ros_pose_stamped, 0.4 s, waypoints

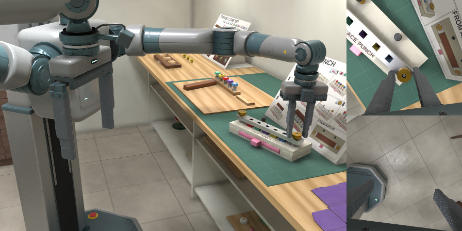R 400 -451 1072, 0 0 -100, 0 -100 0, 128. L 780 121 885, 0 0 -100, 94 34 0, 39. Base. Camera 774 -987 1382, -32 86 -39, 94 35 0
right_pose: {position: {x: 0.4000, y: -0.4510, z: 1.0717}, orientation: {x: -1.000, y: 0.000, z: 0.001, w: 0.001}}
right_gripper: {position: 0.1280}
left_pose: {position: {x: 0.7798, y: 0.1213, z: 0.8853}, orientation: {x: -0.574, y: -0.819, z: 0.000, w: 0.003}}
left_gripper: {position: 0.0389}
base: {forward: 0.0000, left: 0.0000, turn_left: 0.000}

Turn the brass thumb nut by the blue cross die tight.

right_pose: {position: {x: 0.4000, y: -0.4508, z: 1.0718}, orientation: {x: -1.000, y: 0.000, z: 0.001, w: 0.001}}
left_pose: {position: {x: 0.7791, y: 0.1211, z: 0.8853}, orientation: {x: -0.597, y: -0.802, z: 0.000, w: 0.004}}
left_gripper: {position: 0.0000}
